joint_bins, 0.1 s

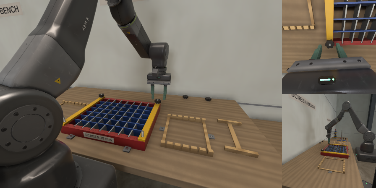R joints 10 46 81 0 53 165, 571 -160 81, 0 0 -100, -8 100 0, 48. Torso joints 495. Base. Camera -61 -279 345, 88 30 -36, 31 -95 -2

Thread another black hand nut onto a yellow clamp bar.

129 131 119 128 134 99 111 128 128 128 128
